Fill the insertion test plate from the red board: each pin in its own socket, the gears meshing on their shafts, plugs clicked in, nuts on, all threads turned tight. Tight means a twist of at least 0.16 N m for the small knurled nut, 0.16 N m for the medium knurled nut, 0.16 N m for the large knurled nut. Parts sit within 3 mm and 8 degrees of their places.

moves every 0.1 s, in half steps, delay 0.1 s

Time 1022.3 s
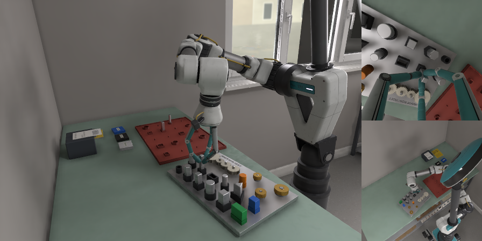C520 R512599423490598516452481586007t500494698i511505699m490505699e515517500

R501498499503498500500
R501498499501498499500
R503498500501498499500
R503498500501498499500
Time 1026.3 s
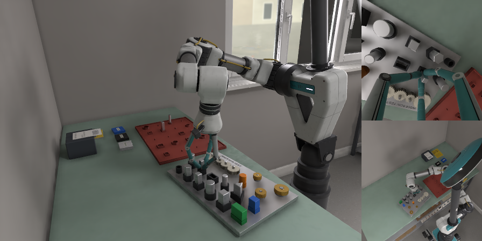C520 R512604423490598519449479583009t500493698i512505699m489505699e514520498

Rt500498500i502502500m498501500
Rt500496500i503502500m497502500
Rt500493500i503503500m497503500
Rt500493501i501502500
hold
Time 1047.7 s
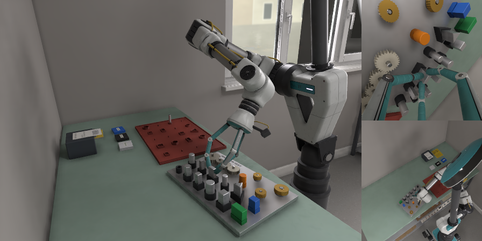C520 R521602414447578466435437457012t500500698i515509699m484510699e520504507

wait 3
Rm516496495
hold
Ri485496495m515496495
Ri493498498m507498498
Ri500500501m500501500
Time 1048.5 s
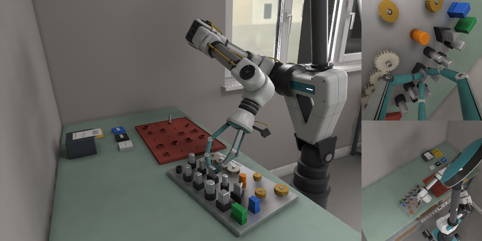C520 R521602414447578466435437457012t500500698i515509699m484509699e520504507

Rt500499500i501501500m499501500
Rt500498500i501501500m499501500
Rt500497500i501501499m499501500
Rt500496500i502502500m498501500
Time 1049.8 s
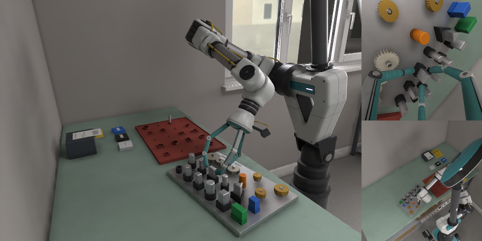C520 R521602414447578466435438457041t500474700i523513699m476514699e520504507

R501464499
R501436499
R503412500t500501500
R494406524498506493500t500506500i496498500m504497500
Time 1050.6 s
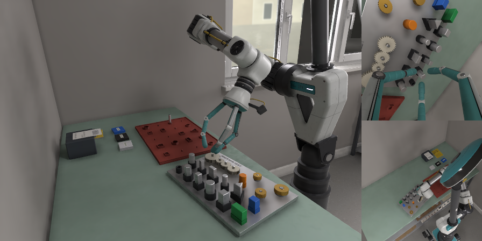C520 R518585422450580468429441463029t500481700i518511699m481511699e522499523

R449490656490544467500t500500499i498499500m502499500e509556682
R448496657491546465500t500499500e520564679
R448496657492546466500e532566671
R449496656494546468500e542568661
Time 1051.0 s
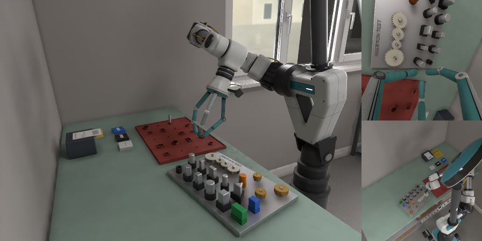C520 R510584446458587473413453484023t500482699i515509699m485509699e523506551

R449496656495546469500e549570646
R448498657498548469500e554570634
R448498657498550469500e559568620
R448496657500550470500
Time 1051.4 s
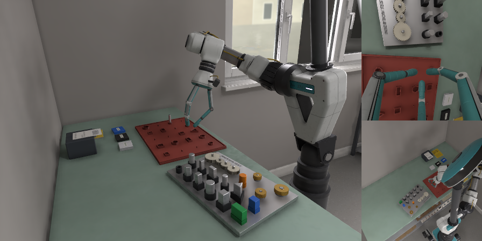C520 R503584471468592479405469508024t500482699i516509699m484509699e530516575

R448496657501550472500
R448496657503550473500
R448498657504552474500e550550564
R448498657504552474500e548540554
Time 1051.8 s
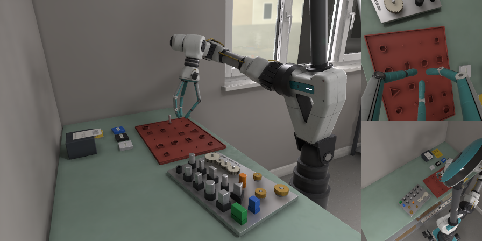C520 R494584499479597486408486537024t500482699i516509699m484509699e541528593

R448498657506552476500
R448498657507552477500
R448498657510552477500
R449504650510550480500
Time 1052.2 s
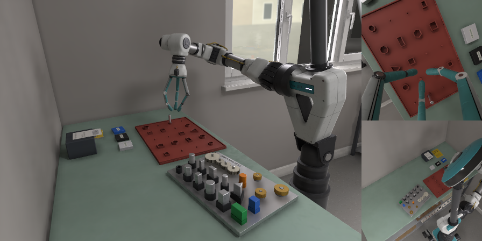C520 R487584521489599491419496558024t500482699i516509699m484509699e546532598

R453514640512546481500
R462528611510536485500
R477542574508524491500
R491540537
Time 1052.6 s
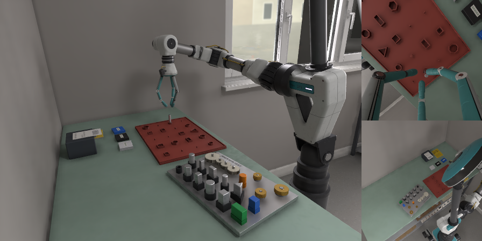C520 R480586544499600497436501577024t500482699i516509699m484509699e549536600

hold
hold
hold
hold
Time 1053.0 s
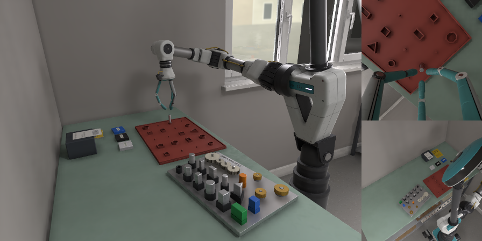C520 R479591549500600499440501580024t500482699i516509699m484509699e549538601

R503500497
R503514497501498501500e504498501
R503532497501496501500
R503544497
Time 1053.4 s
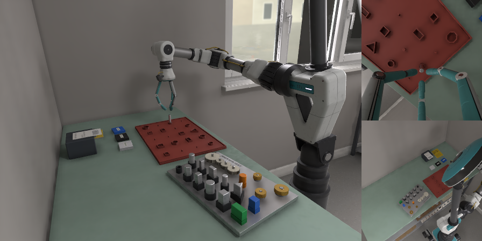C520 R479593549500600500439500579024t500482699i516509699m484509699e550538601

R503550497
R504548498500498500500
R503544500
R503530500
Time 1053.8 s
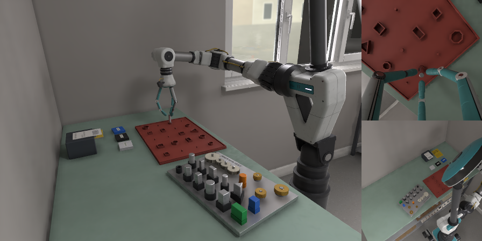C520 R479600549500600500438500579024t500482699i516509699m484509699e550539602

hold
hold
Rt500502500i498499500m502499500
Rt500504500i496498500m504498500
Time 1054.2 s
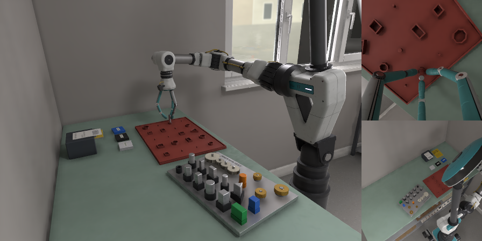C520 R479603549500600500438500579024t500482699i516509699m484509699e550541602

Rt500504500i496498500m504498500
Rt500504500i496498500m504498500
Rt500504500i496498500m504497500
Rt500504500i496498500m504497500
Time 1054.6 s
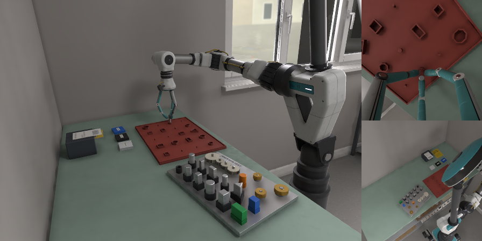C520 R479604549500600500438500579013t500487699i511507699m489507699e550541602

Rt500504500i496498500m504497500
Rt500502499i498498499m503498499
Rt500505498i493495497m508495497
Rt500509497i489493495m512493495
Ri489494495
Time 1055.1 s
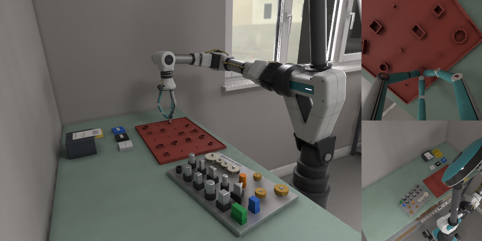C520 R479604549500600500438500579009t500489699i509505699m491505700e550541602

Rt500508497m510494495
hold
hold
hold
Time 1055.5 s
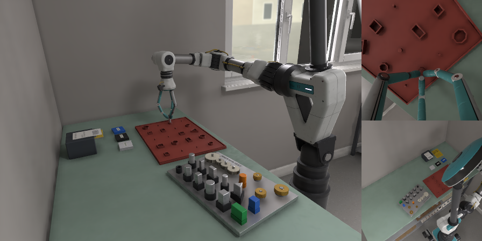C520 R479604549500600500438500579007t500490699i508505699m491505699e550541602

R503472497
R504448490
R507428456
R512424417500502500500
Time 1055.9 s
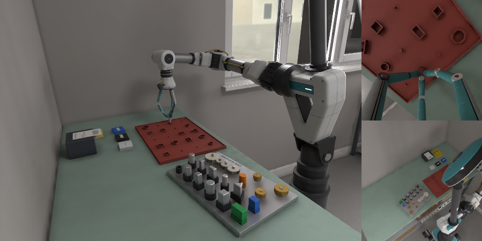C520 R479601549500600500438500579007t500490699i508505699m491505699e550540602

R515442374e448450451
R520464346500504500500e438444437
R523484330500504500500e429448423
R524494326500504500500e427450414
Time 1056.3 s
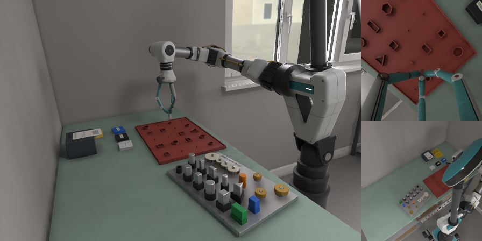C520 R480591534500600500439500579007t500490699i508505699m491505699e543533595

R524498323500504500500e427454405
R524496323e427456395
R524498323499504499500e428462385
R525498321497504500500e434464379
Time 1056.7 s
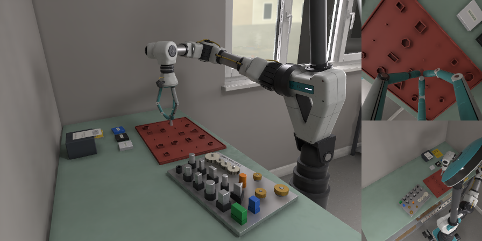C520 R483591507500600501441499580007t500490699i508505699m491505699e531524581

R525498321497504500500e439468373
R525498321499504501500e443474363
R524498323499504501500e451476360
R524498323499504501500e458482355
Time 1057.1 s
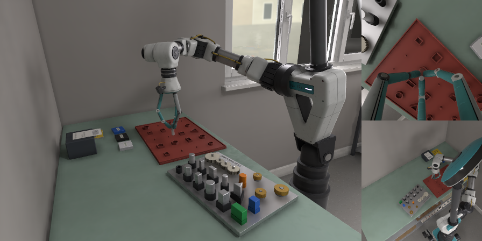C520 R486591476500600501443499582007t500490699i508505699m491505699e519517555

R524498323497504500500e466486346
R525498324499504499500
R526498327499504499500
R523502339499504501500
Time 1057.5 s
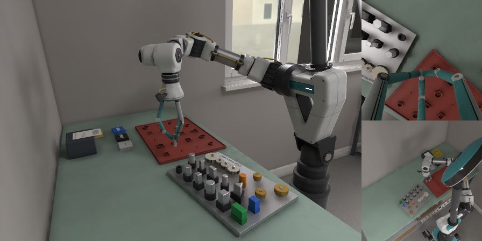C520 R489591452500600501444499583007t500490699i508505699m491505699e515515536

R518514374i490495496m510493495
R514526416
R509524454
hold
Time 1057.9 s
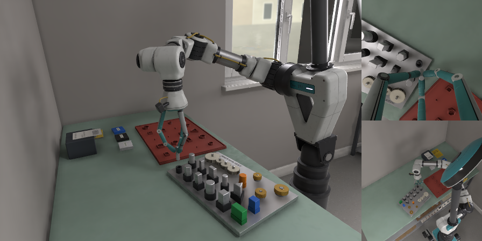C520 R491593430500600501446499584007t500490699i508505699m491505699e513516516

hold
hold
R503500500
hold
hold
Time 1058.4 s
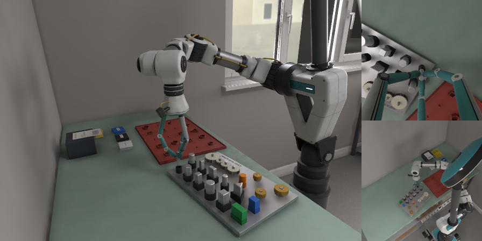C520 R492595428500600500446500584007t500490699i508505699m491505699e513517514

R503502500
R501506501497500500500
R501510501
R501512501
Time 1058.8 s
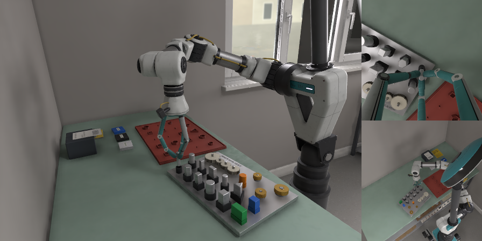C520 R492596428500600500446500584007t500490699i508505699m491505699e512517515

R503514500500500500500
R504514498
R504514498e498504496
R503514500
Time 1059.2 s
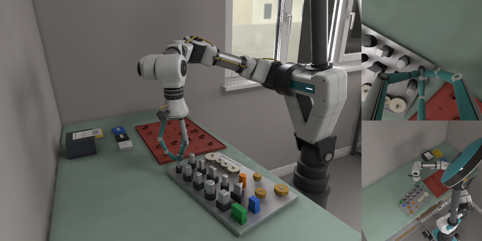C520 R492598428500600499446501584007t500490699i508505699m491505699e512519516

R503512500
R503512500
R503512500
R503514500
